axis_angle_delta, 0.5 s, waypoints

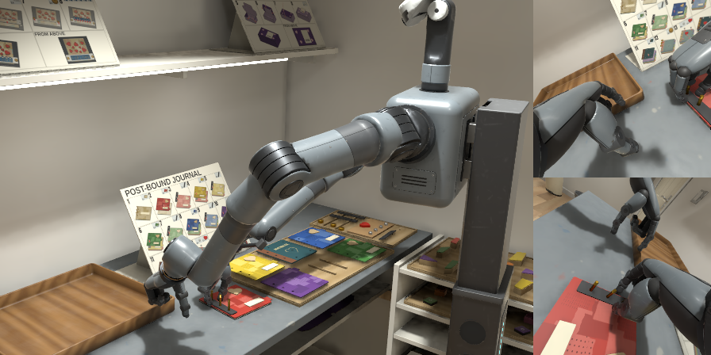R 536 181 25, -3 4 -100, 49 87 2, 9, tips 17 29 124, 25 64 125, 6 45 72, -13 41 64. L 562 339 63, -6 -25 -97, -98 21 1, 48, tips 17 -2 123, 27 -90 125, 6 -44 75, -13 -40 67. Base. Camera -268 1542 806, 42 -87 -27, -90 -44 3

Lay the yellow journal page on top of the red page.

right position: -0.1 0.0 0.8; gripper: 1.2; thumb: 0.0 -0.3 0.0; index: 0.0 0.3 0.0; middle: 0.0 -0.1 0.3; ring: 0.0 0.0 0.3
left position: 0.0 -0.7 0.0; gripper: 5.1; thumb: 0.0 0.3 0.0; index: 0.0 -0.4 0.0; middle: 0.0 0.0 0.0; ring: 0.0 0.0 0.0
base: 0.0 0.0 0.0
